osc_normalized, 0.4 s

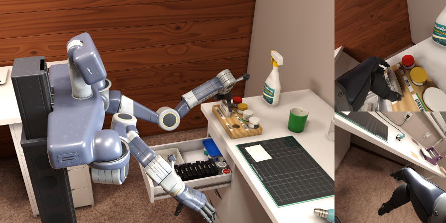R 347 -247 277, 3 1 -100, 92 -39 2, 96, tips 15 -12 123, 21 106 124, 4 106 125, -13 107 122, -28 104 102. L 693 332 332, 24 2 -97, 0 -100 -2, 62, tips 15 6 124, 15 -96 126, 6 -45 63, -10 -43 56, -22 -42 51. Base. Camera 36 -1090 1254, 21 82 -53, 97 -25 0

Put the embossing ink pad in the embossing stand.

[0.000, 0.000, 0.000, 0.000, 0.000, 0.000, -1.00, 0.000, 0.000, 0.000, 0.000, 0.000, 0.000, 0.000, 0.000, 0.000, 0.000, 0.000, 0.000, 0.000, 0.000, 0.000, 0.000, 0.000, 0.000, 0.000, 0.000, 0.000, -0.42, 0.000, 0.055, -0.006, -0.002, -0.056, -0.007, 0.000, 0.003, 0.016, 0.002, 0.011, 0.009, 0.002, 0.006, 0.006, 0.000, 0.000, 0.000]
